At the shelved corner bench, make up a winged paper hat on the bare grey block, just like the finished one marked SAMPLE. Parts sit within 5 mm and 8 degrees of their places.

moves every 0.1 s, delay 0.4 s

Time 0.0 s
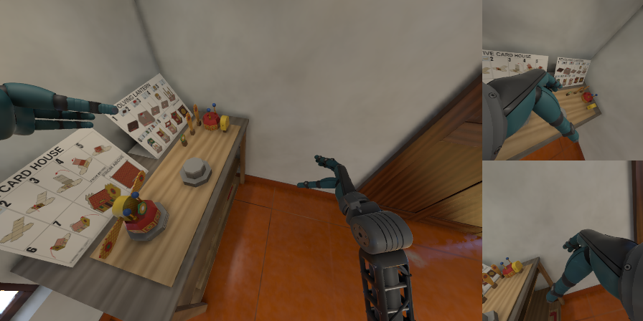C550 R553603324440552561562482577096t515488623i521606624m504606625r487607622e583643209 L434542313555554564584468455096t515512623i521394624m504394625r487393622e356544231 E516550

hold
R500499500 L500499500
R500496500e500496500 L500496500e500496500
R500491500e500491500 L500491500e500491500
R500486500e500486499 L500486500e500486500
R500483500e500482499 L500483500e500483500
R500479500e500479500 L500479500e500479500
R500476500e500477502 L500476500e501476499
R500472500e501476504 L500472500e502473498
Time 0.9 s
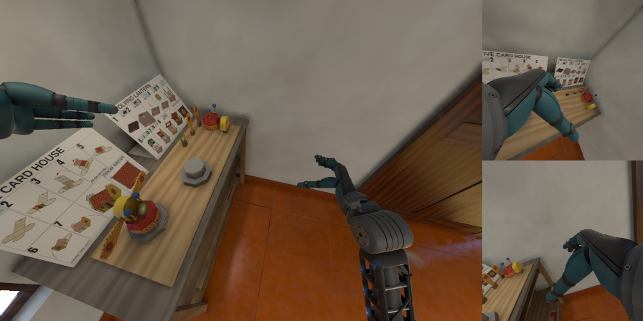C550 R553601324440552561562482577096t515488623i521606624m504606625r487607622e583640209 L434540313555554564584468455096t515512623i521394624m504394625r487393622e356541231 E516550

R500475500e500477502 L500475500e501475499
R500477500e500478501 L500477500e500477500
R500479500e500479500 L500478500e500479500
R500479500e500479500 L500480500e500480500
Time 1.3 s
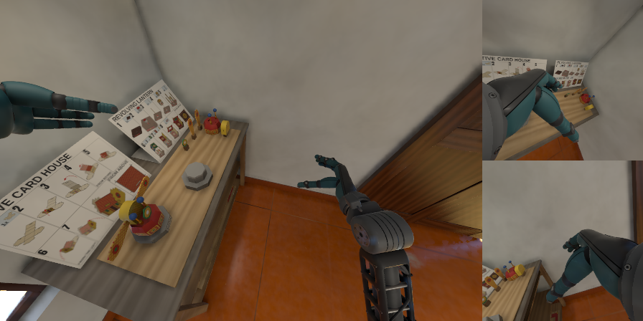C550 R553601329440552561562482576096t515488623i521606624m504606625r487607622e582640214 L433540318555554563583468454096t515512623i521394624m504394625r487393622e355540236 E516550

R500479500e500479500 L500480500e500479500
R500480500e500479499 L500480500e500480500
R500479500e500479500 L500478500e500479500
R500479500e500479500 L500479500e500479500
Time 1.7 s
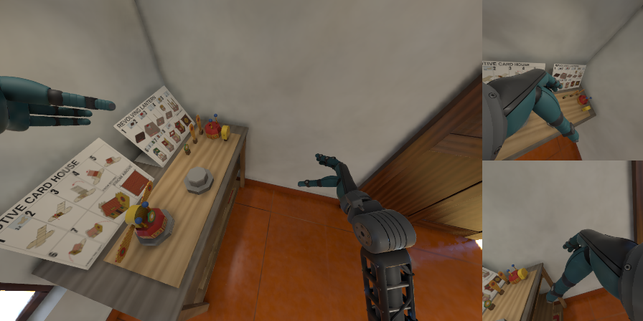C550 R555596325440552561562482576096t515488623i521606624m504606625r487607622e585636210 L436535315555554563583469454096t515512623i521394624m504394625r487393622e358536232 E516550

R500479500e500479500 L500480500e500479500
R500480500e500479499 L500480500e500480501
R500479500e500479500 L500479500e500479501
R500479500e500479500 L500479500e500479500
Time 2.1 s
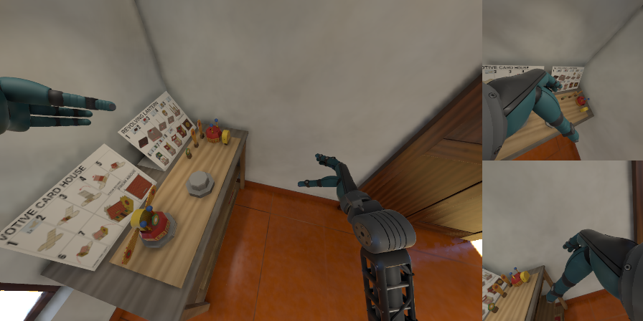C549 R553596327440552561562482576096t515488623i521606624m504606625r487607622e583636212 L434535315555554564584469455096t515512623i521394624m504394625r487393622e356536233 E516550

R500480500e500479499 L500480500e500479500
R500479500e500479499 L500479500e500479500
R500478500e500478500 L500478500e500478500
R500477500e500478501 L500477500e500478500
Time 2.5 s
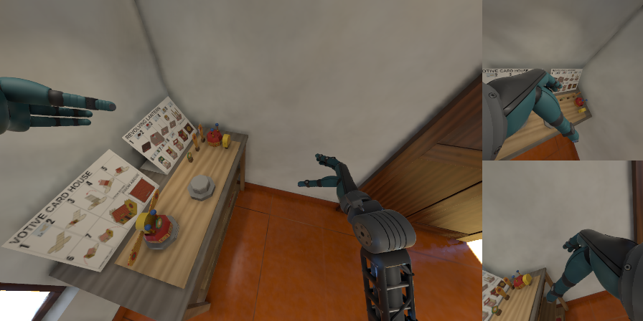C550 R553599325439552560561482577096t515488623i521606624m504606625r487607622e585639211 L434539312554554564584469456096t515512623i521394624m504394625r487393622e358540228 E516550

R500478500e500479500 L500478500e500478500
R500479500e500479500 L500479500e500479500
R500480500e500479499 L500480500e500479500
R500479500e500479499 L500479500e500479500
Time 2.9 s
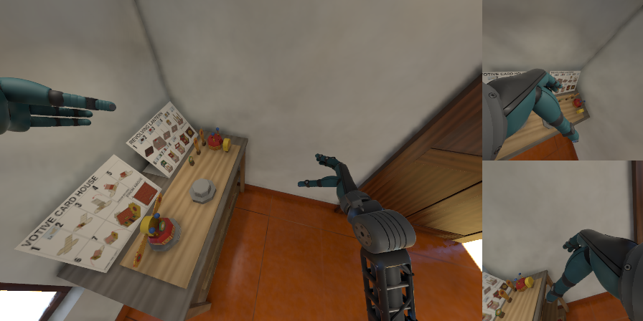C550 R554598326440552561562482576096t515488623i521606624m504606625r487607622e583638211 L434537315555554563583468455096t515512623i521394624m504394625r487393622e357538232 E516550

R500479500e500479500 L500479500e500479501
R500479500e500479500 L500479500e500479501
R500479500e500479500 L500479500e500479500
R500480500e500479500 L500479500e500479500
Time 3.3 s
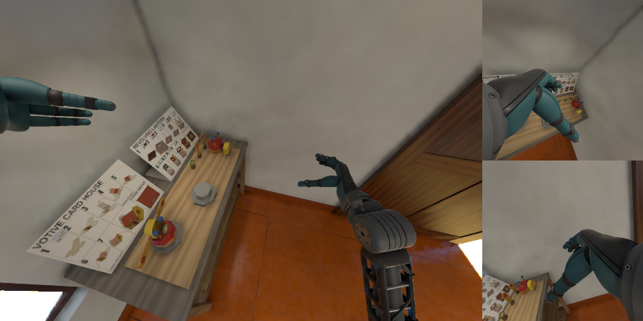C550 R552600326440552561562482576096t515488623i521606624m504606625r487607622e582640211 L433539315555554563583469455096t515512623i521394624m504394625r487393622e355540232 E516550

R500482500e499480498 L500482500e499481501
R500486500e499481496 L500486500e498485503
R500490500e499486497 L500490500e499489502
R500495500e500493499 L500494500e500494501
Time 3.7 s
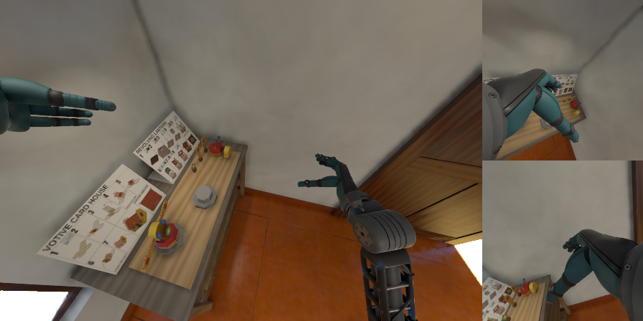C550 R553600325440552561562482576096t515488623i521606624m504606625r487607622e584640210 L434539313555554564584468455096t515512623i521394624m504394625r487393622e357540231 E516550

hold
hold
hold
hold
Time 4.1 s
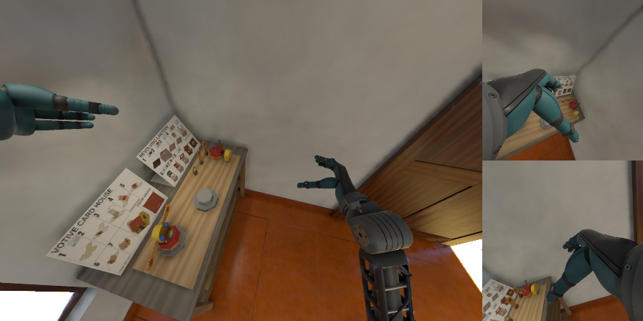C550 R556601325440552561562483576096t515488623i521606624m504606625r487607622e585640209 L437540314555554563583468455096t515512623i521394624m504394625r487393622e358542233 E516550

B501500502
B503500507
B506500514
B509500522
B512500530
B516500537
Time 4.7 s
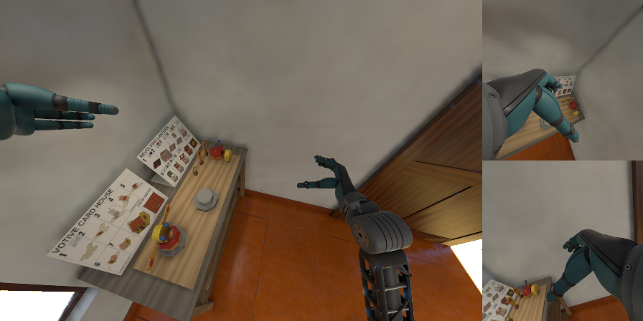C550 R555601326440552561562483576096t515488623i521606624m504606625r487607622e585641210 L436541314555554564584468455096t515512623i521394624m504394625r487393622e358543232 E516550

B520499544
B523498551
B526498558
B529497563
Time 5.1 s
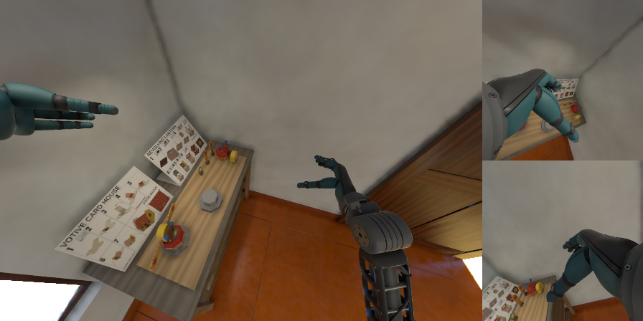C550 R550603328439552560561483577096t515488623i521606624m504606625r487607622e581643215 L431542315554554564584468456096t515512623i521394624m504394625r487393622e354544231 E516550

B532494568
B535491572
B537489577
B539487580
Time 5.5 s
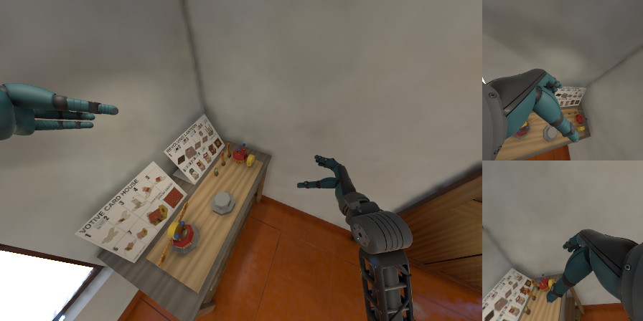C550 R549601334437552558559483579096t515488623i521606624m504606625r487607622e584640223 L430540317552554566585468459096t515512623i521394624m504394625r487393622e356542230 E516550

B540484583
B541480585
B541477587
B539475587
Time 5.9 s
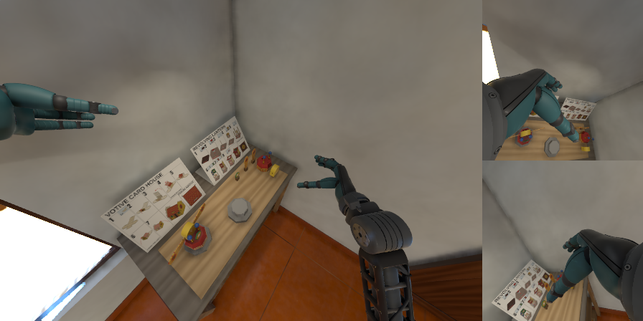C550 R553603331437552558558482580096t515488623i521606624m504606625r487607622e589643221 L434542313552554566586468459096t515512623i521394624m504394625r487393622e361544225 E516550

B537472587
B535470586
B533469584
B530468582
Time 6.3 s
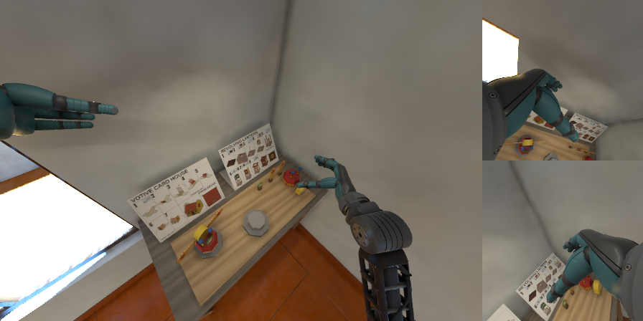C550 R549601336436552557557482580096t515488623i521606624m504606625r487607622e587641227 L431541317551554567586468460096t515512623i521394624m504394625r487393622e359543228 E516550

B526468579
B522468576
B519470571
B516472566
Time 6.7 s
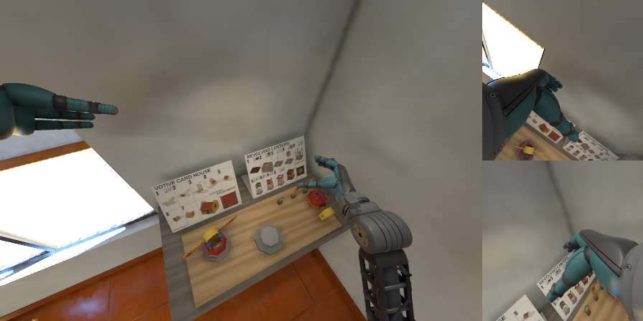C550 R552606328436552557558482580096t515488623i521606624m504606625r487607622e589646217 L433545310551554567586468459096t515512623i521394624m504394625r487393622e361548220 E516550

B513474561
B510476556
B508479549
B506482542
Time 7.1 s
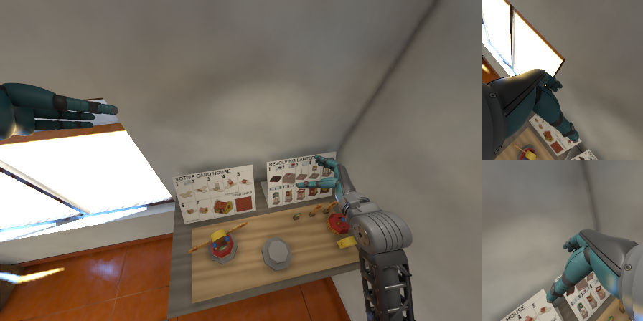C550 R550602330437552558558483580096t515488623i521606624m504606625r487607622e587642218 L432541312552554566586468459096t515512623i521394624m504394625r487393622e359543224 E516550

B505485535
B503488528
B502492520
B501497512
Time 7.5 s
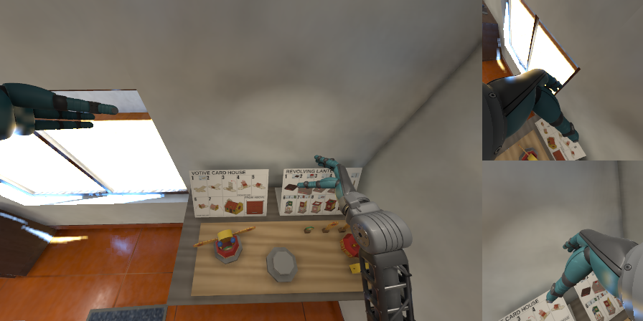C549 R553603331438552559560483578096t515488623i521606624m504606625r487607622e587643217 L434542315553554565585468457096t515512623i521394624m504394625r487393622e359544229 E516550

hold
hold
hold
hold
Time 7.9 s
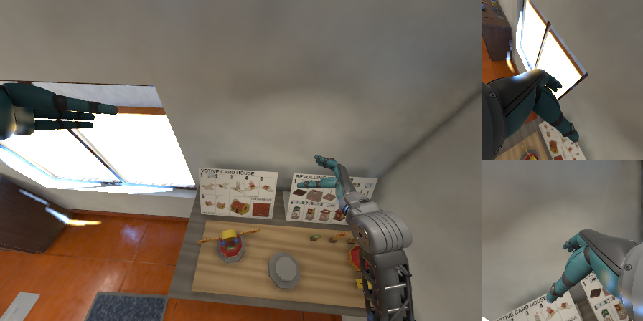C549 R554603329439552560561483577096t515488623i521606624m504606625r487607622e585643214 L435542317554554564584468456096t515512623i521394624m504394625r487393622e358544234 E516550

hold
E497502
E479511
E450526
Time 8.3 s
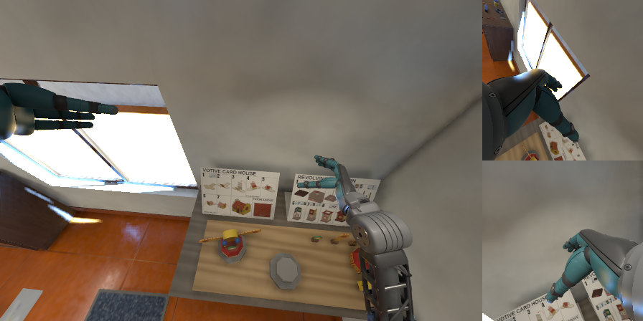C549 R555603329440552561562482576096t515488623i521606624m504606625r487607622e585643213 L436542317555554564584468455096t515512623i521394624m504394625r487393622e358544235 E516550

E421541
E409547
E421542
E450527
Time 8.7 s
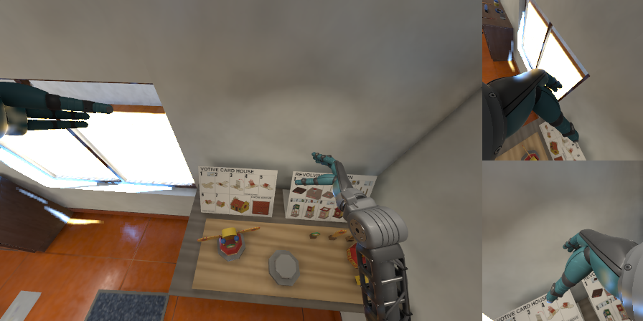C550 R553602330439552560561482578096t515488623i521606624m504606625r487607622e585642214 L434542316554554565584469456096t515512623i521394624m504394625r487393622e358544233 E512552

hold
hold
hold
hold
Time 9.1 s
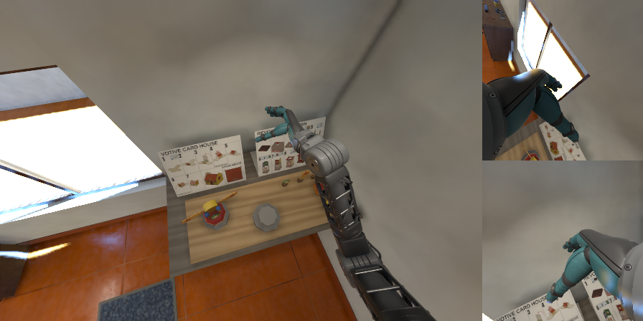C560 R518601340423552537532482593096t515488623i521606624m504606625r487607622e586641241 L410541288530554579594469486096t515512623i521394624m504394625r487393622e365543185 E493562

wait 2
Ri500501500
Rt500495498i500506497m500503498r500501500
Rt497487494i500515492m500510494r500506497
Rt500481488i500523485m500514491r500515491
Rt502481486i500520486m500520486r500517488
Rt500488489i500512489r500517487
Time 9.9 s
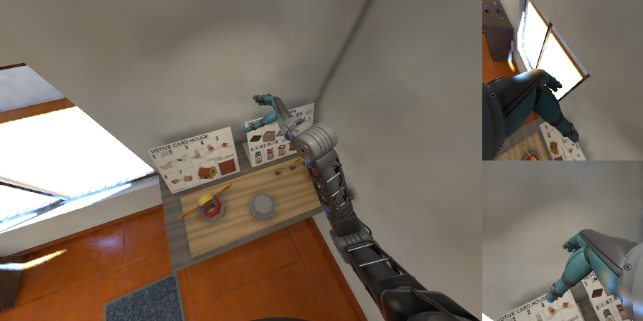C563 R509600342420552530524482595096t515488623i521606624m504606625r487607622e585640249 L406540281523554581595469494096t515512623i521394624m504394625r487393622e369542174 E491563

Rt500494493i500505494m500510492
Rr500506494
hold
R503501500499501500500t500505505i500490508m500491507r500491508
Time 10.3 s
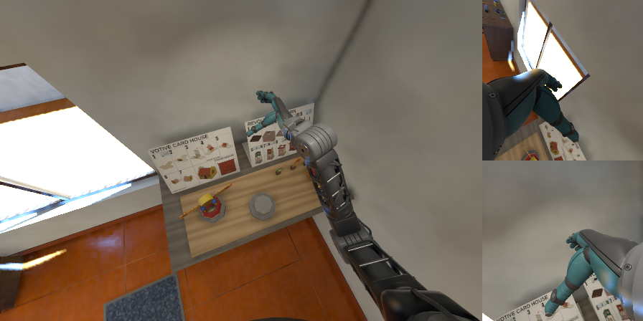C563 R509600342420552530524482595096t516467611i521627611m504624614r487622612e585640249 L406540281523554581595469494096t515512623i521394624m504394625r487393622e369542174 E491563

R514505499498503499500t500512510i500487510m500488510r500489510
R527509497496505498500i500487510m500488510r500489509
R540513496494507498500t500509507i500494504m500495504r500494504
R548517496493509497500i500499500m500499500r500496502
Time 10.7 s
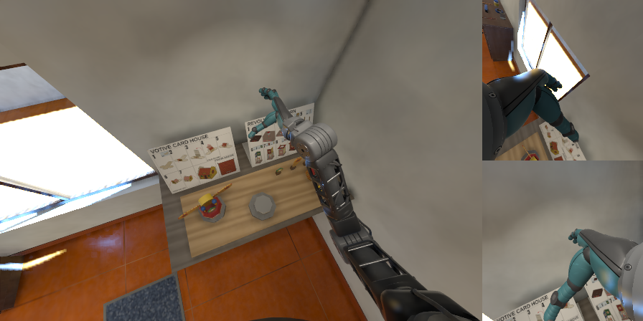C563 R509601342420552530524483595096t515464606i521630607m504630608r487630605e585640249 L406540281523554581595469494096t515512623i521394624m504394625r487393622e369542174 E491563

R552519496493509497500t500503501i500494502m500496500
R552521495493509497500t500496497i500499501m500497502
R551522495493509497500t500499499m500498502
R550524496493508497500t500503502i500503499m500502500
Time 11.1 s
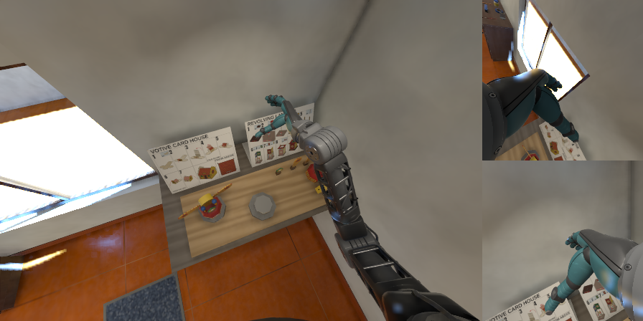C563 R522605341424556533532488594096t515476617i521616618m504618619r487618615e592641243 L406540281523554581595468494096t515512623i521394624m504394625r487393622e369542174 E491563

R549525496494507497500t501516506i500492503m500496501
R548527496494507497500t500501500i500499500m500499500e519496474
R548529496495507498500t500503501i500498501m500498501
R547530497495506498500t500493498i500504499m500502500
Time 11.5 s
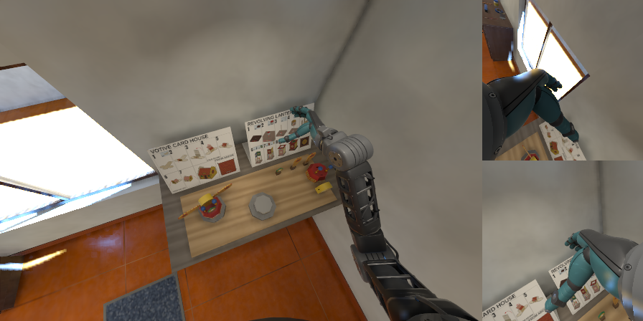C563 R544614339431562536544496590096t515476616i521615619m504616620r487616616e601641232 L406540281523554581595468494096t515512623i521394624m504394625r487393622e369542174 E491563

R546532497496505498500
R544533497496505498500i500502499
R543535496497504498500t500499499
R543536496497504499500
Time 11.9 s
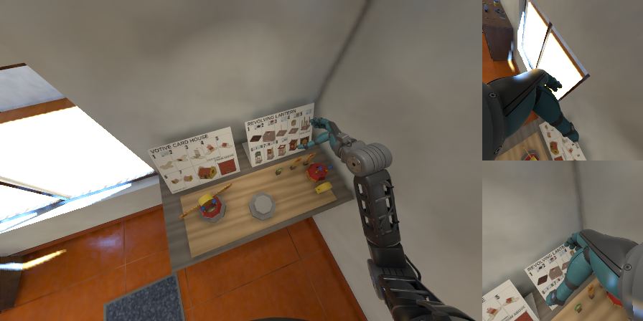C563 R565626338436567538552501585096t515482619i521613620m504614620r487616616e608639221 L406540281523554581595468494096t515512623i521394624m504394625r487393622e369542174 E491563

R542538496498503499500
R542538497498503499500
R542538497498503499500
R542537497498503499500
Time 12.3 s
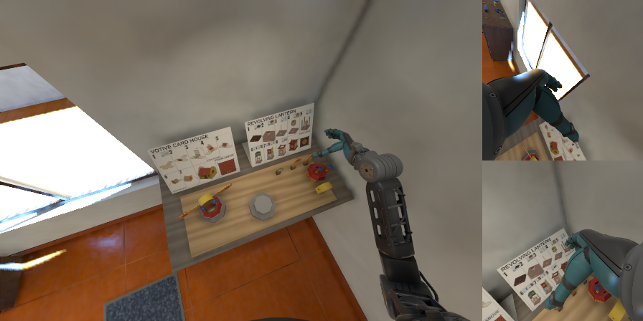C563 R583640336440571538557504582096t515479618i521615619m504616620r487616616e610638212 L406540281523554581595468494096t515512623i521394624m504394625r487393622e369542174 E491563

R540538497498503498500
R539540499498503498500e507495499
R534544502498503499500
R529547504
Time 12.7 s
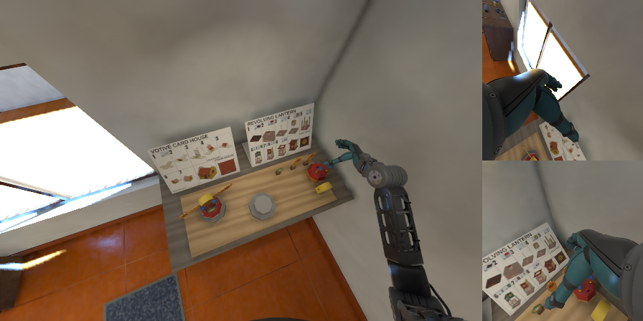C563 R601656335442572538560506579096t515479618i521615619m504616620r487616616e612637207 L406540281523554581595468494096t515512623i521394624m504394625r487393622e369542174 E491563

R522549508499501500500
R517546510
R511537509500501499500
R506525506
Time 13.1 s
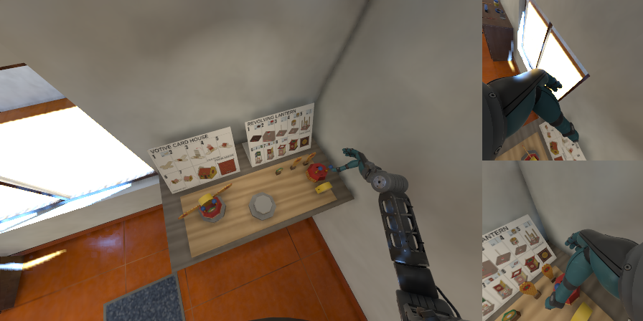C563 R616674335445574538563508577096t515479618i521615619m504616620r487616616e614635208 L406540281523554581595468494096t515512623i521394624m504394625r487393622e369542174 E491563

R502513503
hold
hold
hold
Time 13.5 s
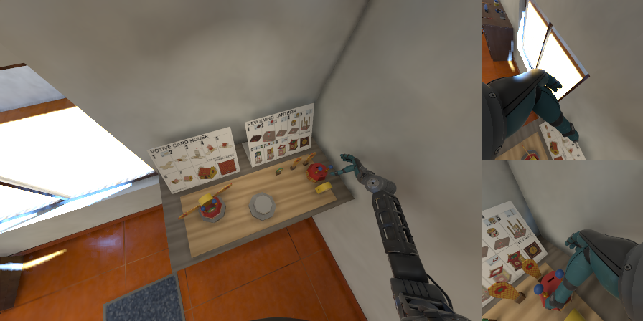C563 R623691339445574538564508577096t515479618i521615619m504616620r487616616e613636215 L406540281523554581595469494096t515512623i521394624m504394625r487393622e369542174 E491563

hold
R494510502
R488521504
R484529504
R486531503
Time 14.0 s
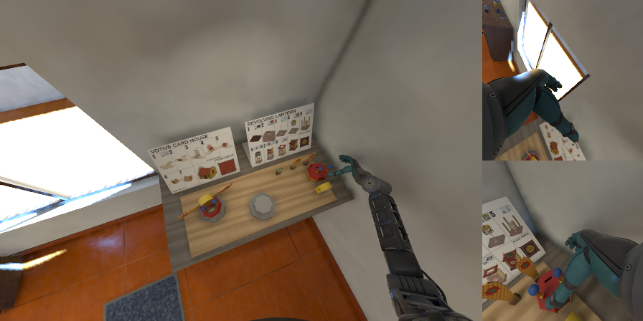C563 R623693339446575538564508576096t515479618i521615619m504616620r487616616e613636216 L406540281523554581595469494096t515512623i521394624m504394625r487393622e369542174 E491563

R488531502
R489529502
R489529501
R490527502
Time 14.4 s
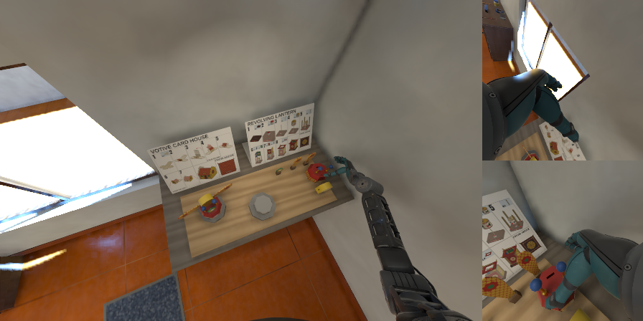C563 R618702341445575538564508576096t515479618i521615619m504616620r487616616e608639220 L406540281523554581595469494096t515512623i521394624m504394625r487393622e369542174 E491563

R491524501
R493519501
R497510500
R499504500
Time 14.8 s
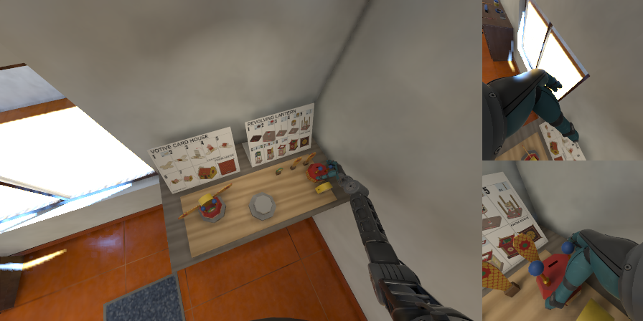C563 R613714342445575538564508576096t515479618i521615619m504616620r487616616e604641225 L406540281523554581595469494096t515512623i521394624m504394625r487393622e369542174 E491563

hold
hold
Rt500504503i500496503m500495503r500496503
hold
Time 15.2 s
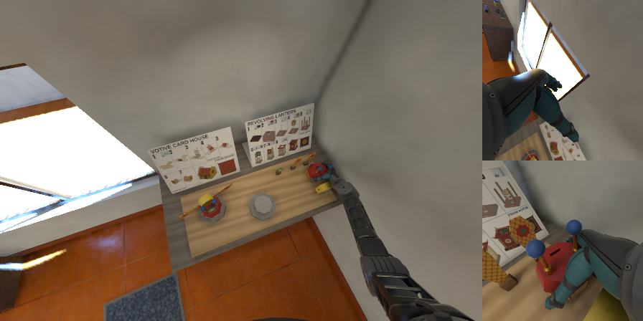C563 R611721342446575538564508576096t515479618i521615619m504616620r487616616e602642227 L406540281523554581595469494096t515512623i521394624m504394625r487393622e369542174 E491563

Ri500495503m500494503r500496503
Rt500506503i500493504m500495503r500495503
Rt500501500i500498500m500495502r500494503
R500500500i500499500m500495501r500494502
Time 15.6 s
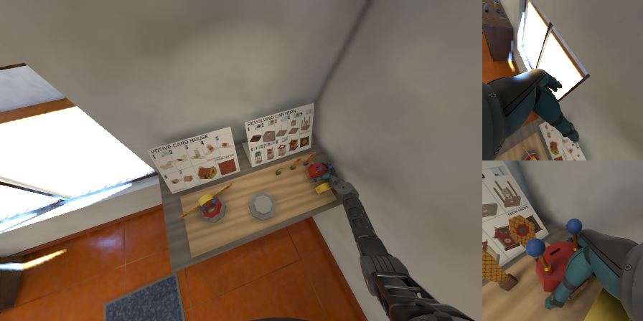C563 R611721342446575538564508576096t515481620i521613621m504612622r487613618e602642228 L406540281523554581595469494096t515512623i521394624m504394625r487393622e369542174 E491563

Rm500494501r500494501
Rt500508503i500496502m500499500
Rt500514505i500493503m500499501r500498500
Rt500519505i500491503m500498500r500498501
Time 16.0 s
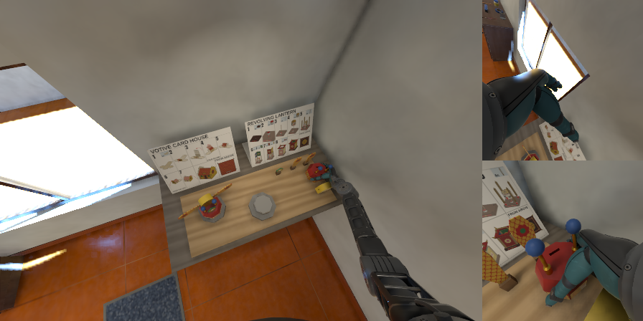C563 R611721342446575538564507576096t515483621i521609622m504607625r488608621e602642227 L406540281523554581595468494096t515512623i521394624m504394625r487393622e369542174 E491563

Rt500516504m500496501r500497501
Rm500495500r501496501
Rt499513503m500495501
hold
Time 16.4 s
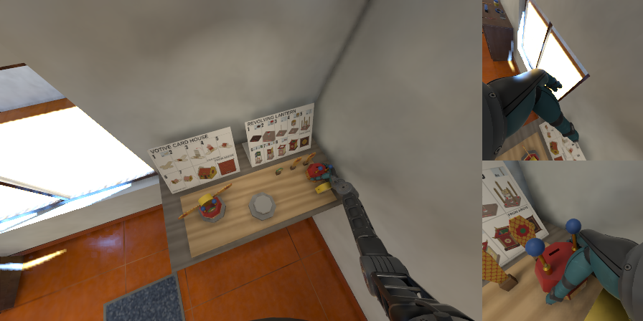C563 R611721342446575538564507576096t515486622i522608623m504607625r487606621e602642227 L406540281523554581595468494096t515512623i521394624m504394625r487393622e369542174 E491563

hold
R500487500
R500473500
R500458500
R497450499500499500500
R484453492500498500500
R470464484500497501500
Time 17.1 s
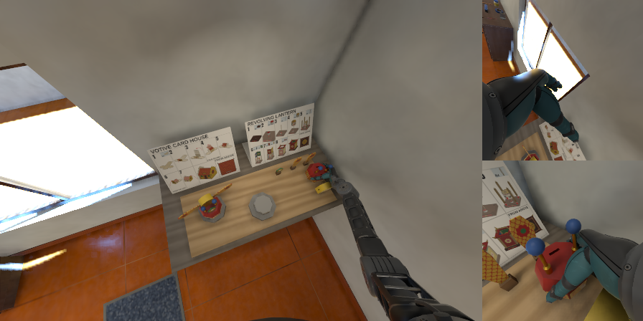C563 R611717342446575538564507576096t515487623i522607623m504606625r488606621e603641224 L406540281523554581595469494096t515512623i521394624m504394625r487393622e369542174 E491563

R457481476500497501500
R451493473500496501500
R449498472500496500500
R449499472500496500500
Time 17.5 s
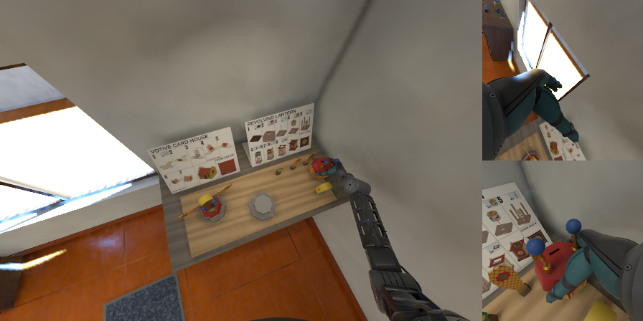C563 R607699340446575537563507577096t515487623i522607623m504606625r488606621e604642213 L406540281523554581595468494096t515512623i521394624m504394625r487393622e369542174 E491563

R449499473500497501500
R449499473500497501500e480501473
R450499472500496500500t499512502i499493502r501495501e488497474
R451499472500496500500e496495476
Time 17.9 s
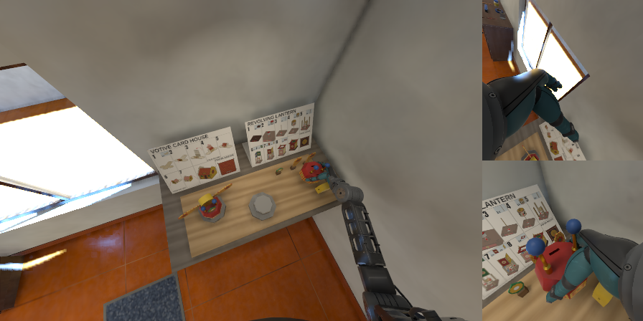C563 R587695328444575535559508580096t515487623i522607623m504606625r488606621e594645200 L406540281523554581595468494096t515512623i521394624m504394625r487393622e369542174 E491563

R450499472500497501500e500493479
R449499472500497501500e503493482
R449499472500496500500e502493485
R450499472500496500500t498510502m500494501e501495488
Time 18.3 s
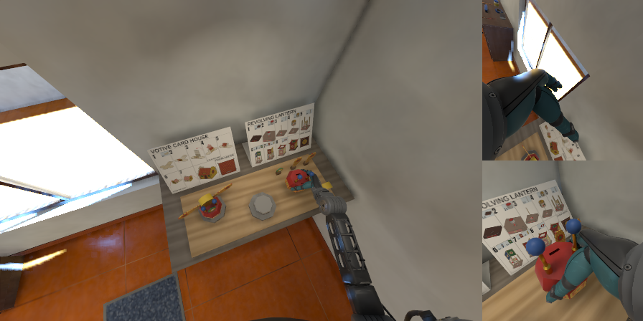C563 R566694316442575532556508583096t515488623i521606623m504606625r488606621e587645189 L406540281523554581595469494096t515512623i521394624m504394625r487393622e369542174 E491563

R451499473500497500500e500496490
R454500474500497500500e499497493
R467505482e498499496
R483510490e501500501
